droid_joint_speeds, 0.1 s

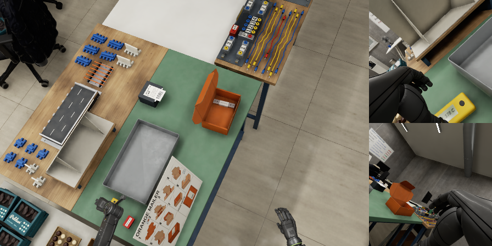R joints -11 71 -8 127 -13 -15 85, 499 -254 212, 63 34 -69, 68 18 71, 66, tips 13 0 105, 18 79 105, 3 79 105, -11 79 102, -23 80 90. L joints 49 73 -64 80 39 -65 89, 505 594 85, 6 4 -100, -38 -92 -6, 64, tips 13 -1 105, 18 -77 105, 3 -77 105, -10 -78 102, -22 -76 91. Torso joints 784. Base. Camera 206 12 1853, 41 12 -91, 11 -99 -8

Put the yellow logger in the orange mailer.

[-0.02, 0.00, 0.02, 0.01, 0.00, 0.00, 0.00, 0.18, 0.000, 0.000, 0.000, 0.000, 0.000, 0.000, 0.000, 0.000, 0.000, 0.000, 0.000, 0.000, 0.000, 0.000, 0.000, -0.03, -0.01, 0.01, -0.01, -0.01, 0.02, 0.01, 0.21, 0.000, 0.000, 0.000, 0.000, 0.000, 0.000, 0.000, 0.000, 0.000, 0.000, 0.000, 0.000, 0.000, 0.000, 0.000, 0.000, 0.000, 0.000, 0.00]
